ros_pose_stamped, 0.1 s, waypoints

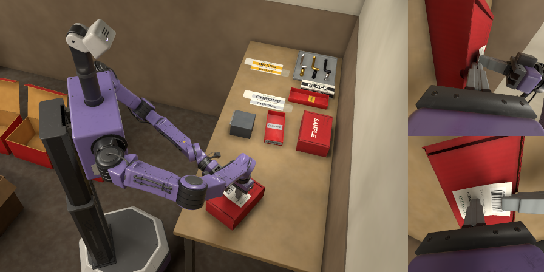R 551 -272 87, 0 0 -100, -52 85 0, 0. L 517 -216 88, 50 -80 -34, 18 -29 94, 0. Base. Camera 117 -1070 1440, 21 64 -74, 96 -29 2
right_pose: {position: {x: 0.5509, y: -0.2720, z: 0.0871}, orientation: {x: 0.272, y: -0.962, z: -0.001, w: 0.000}}
right_gripper: {position: 0.0000}
left_pose: {position: {x: 0.5168, y: -0.2158, z: 0.0881}, orientation: {x: 0.788, y: 0.225, z: 0.159, w: 0.550}}
left_gripper: {position: 0.0003}
base: {forward: 0.0000, left: 0.0000, turn_left: 0.000}

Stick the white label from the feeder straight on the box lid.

right_pose: {position: {x: 0.5508, y: -0.2729, z: 0.0849}, orientation: {x: 0.271, y: -0.963, z: 0.001, w: -0.001}}
left_pose: {position: {x: 0.5167, y: -0.2165, z: 0.0896}, orientation: {x: 0.789, y: 0.220, z: 0.157, w: 0.552}}
left_gripper: {position: 0.0163}
